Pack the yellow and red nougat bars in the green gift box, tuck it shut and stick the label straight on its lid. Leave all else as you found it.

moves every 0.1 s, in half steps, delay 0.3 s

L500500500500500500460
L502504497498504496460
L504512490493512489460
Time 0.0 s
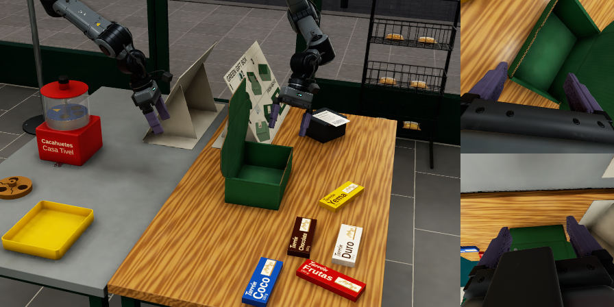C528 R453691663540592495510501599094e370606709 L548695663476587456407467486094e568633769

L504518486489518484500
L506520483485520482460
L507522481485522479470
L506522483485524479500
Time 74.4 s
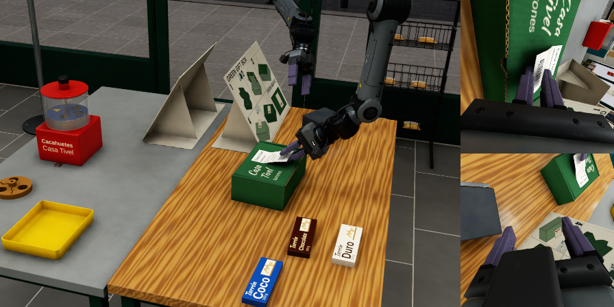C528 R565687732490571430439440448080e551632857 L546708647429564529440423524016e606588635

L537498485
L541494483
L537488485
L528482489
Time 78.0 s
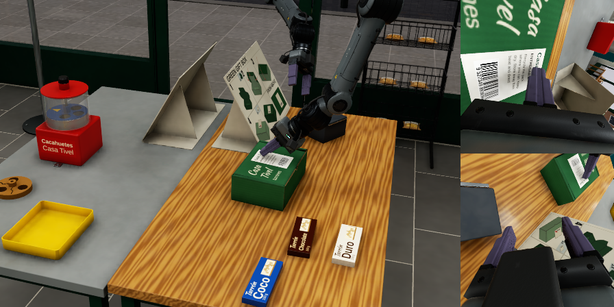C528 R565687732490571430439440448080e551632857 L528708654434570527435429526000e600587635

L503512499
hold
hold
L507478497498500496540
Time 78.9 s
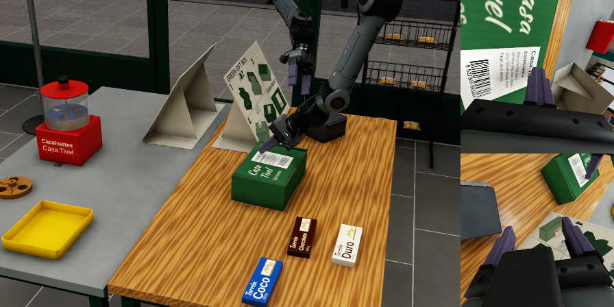C528 R565688732490571430439440448080e551632857 L529704654435571527434429526001e601583633

L552444480
L538458484
L520478494
L505494499
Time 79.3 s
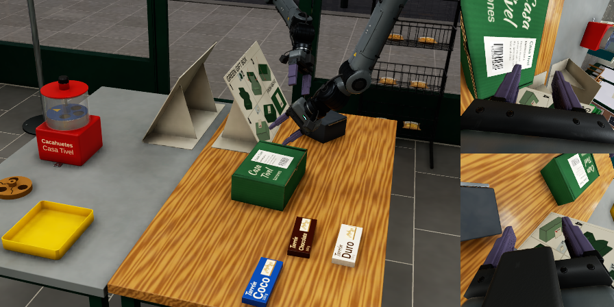C528 R565687732490571430439440448080e551632857 L542689648434571526434429526059e612567630

hold
hold
hold
hold
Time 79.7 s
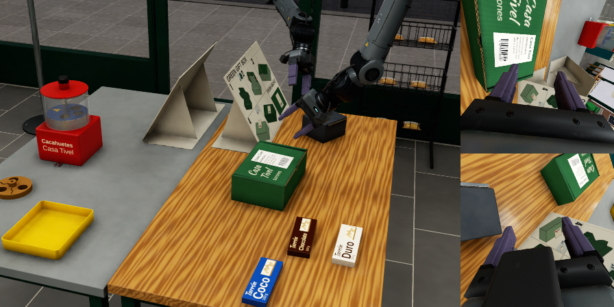C528 R565687732490571430439440448080e551632857 L547683646434571527434429526060e616561630

hold
hold
hold
hold
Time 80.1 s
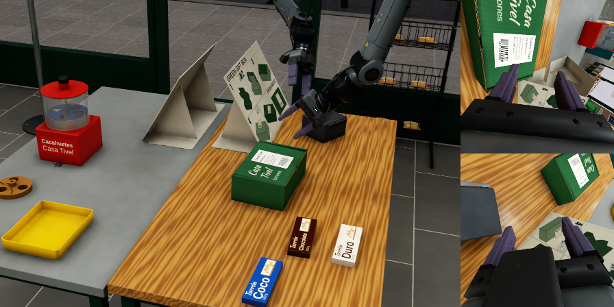C528 R565687732490571430439440448080e551632857 L547683646434571527434429526060e616561630

hold
hold
hold
hold
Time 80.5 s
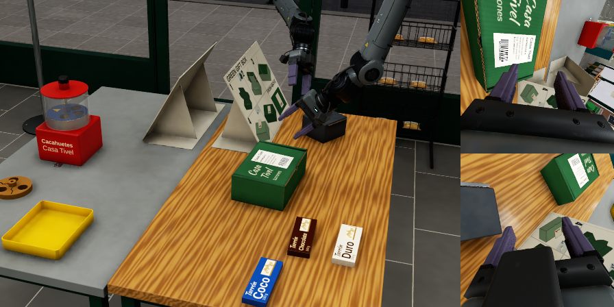C528 R565687732490571430439440448080e551632857 L547683646434571527434429526060e616561630

done
